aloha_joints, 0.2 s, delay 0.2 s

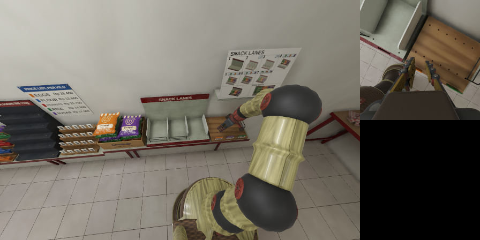R joints 29 5 45 93 27 31 -81, 535 -199 996, 23 15 -96, 50 -87 -1, 29. Torso joints 306. Base. Head -6 53. Camera 51 181 1790, 60 -6 -80, -10 -100 0
[0.500, 0.094, 0.779, 1.630, 0.475, 0.550, -1.419, 0.22, 0.306, 0.000, 0.000, 0.000, -0.099, 0.921]

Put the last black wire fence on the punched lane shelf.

[0.627, 0.182, 0.722, 1.559, 0.401, 0.530, -1.176, 0.22, 0.306, 0.000, 0.000, 0.000, -0.099, 0.921]
